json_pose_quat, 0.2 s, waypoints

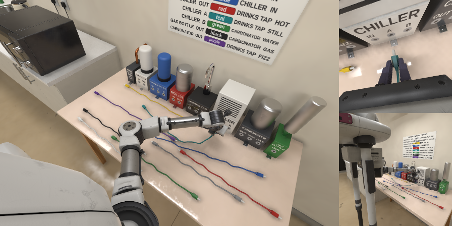R 852 1 75, 44 -3 -90, -5 -100 1, 17. Base. Camera 267 -66 829, 54 35 -76, 57 -82 3
{"arm": {"position": [0.852, 0.001, 0.075], "rotation": [0.009, 0.974, -0.022, 0.224], "gripper": 0.017}, "base": [0.000, 0.000, 0.000]}

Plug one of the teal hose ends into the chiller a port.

{"arm": {"position": [0.868, 0.000, 0.064], "rotation": [0.004, 0.974, 0.000, 0.225], "gripper": 0.000}}
